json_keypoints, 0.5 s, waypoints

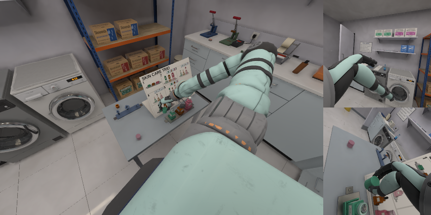R 306 -392 112, 0 0 -100, 85 52 0, 22, tips 13 22 104, 20 57 105, 5 57 105. L 284 452 471, 65 -61 -46, -76 -51 -40, 81, tips 13 10 103, 18 -89 104, 3 -89 105. Base. Head -49 51. Camera 43 -57 657, 41 -47 -78, -75 -66 1
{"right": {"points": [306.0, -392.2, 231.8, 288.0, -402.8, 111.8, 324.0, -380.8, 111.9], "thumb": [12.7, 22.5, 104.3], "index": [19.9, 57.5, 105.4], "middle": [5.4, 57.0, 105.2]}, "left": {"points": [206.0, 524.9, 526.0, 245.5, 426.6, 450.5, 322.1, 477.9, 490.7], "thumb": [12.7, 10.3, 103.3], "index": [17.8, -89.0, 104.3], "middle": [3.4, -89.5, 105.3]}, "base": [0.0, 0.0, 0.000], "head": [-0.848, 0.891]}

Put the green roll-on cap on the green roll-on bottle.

{"right": {"points": [274.5, -430.0, 245.0, 264.6, -439.8, 125.0, 284.0, -420.3, 125.0], "thumb": [14.8, 41.8, 98.1], "index": [18.8, 47.1, 102.8], "middle": [5.2, 47.6, 102.0]}, "left": {"points": [206.2, 524.9, 526.0, 245.7, 426.5, 450.5, 322.3, 477.9, 490.7]}, "base": [0.0, 0.1, 0.000], "head": [-0.847, 0.891]}
